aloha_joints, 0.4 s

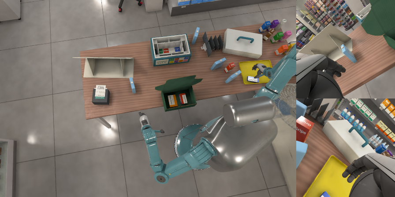R joints -17 135 -66 128 138 36 11, 223 -571 897, -4 3 -100, 77 -64 -4, 57, tips 15 11 124, 21 83 126, 4 83 126. L joints 6 47 21 131 58 -88 6, 418 361 981, 8 -3 -100, -96 26 -8, 96, tips 15 12 123, 21 -106 124, 4 -106 125. Torso joints 301. Base. Camera 221 487 2278, 23 -18 -96, -60 -80 0
[0.111, 0.819, 0.370, 2.283, 1.019, -1.532, 0.097, 1.00, 0.015, 0.012, 0.123, 0.021, -0.106, 0.124, 0.004, -0.106, 0.125, -0.299, 2.356, -1.146, 2.230, 2.403, 0.637, 0.196, 0.60, 0.015, 0.011, 0.124, 0.021, 0.083, 0.126, 0.004, 0.083, 0.126, 0.301, 0.000, 0.000, 0.000]

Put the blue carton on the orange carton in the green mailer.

[0.107, 0.817, 0.369, 2.282, 1.016, -1.529, 0.095, 1.00, 0.015, 0.012, 0.123, 0.021, -0.105, 0.124, 0.004, -0.106, 0.125, -0.372, 2.283, -1.177, 2.255, 2.504, 0.797, 0.185, 0.60, 0.015, 0.010, 0.124, 0.021, 0.083, 0.126, 0.004, 0.083, 0.126, 0.303, 0.000, 0.000, 0.000]
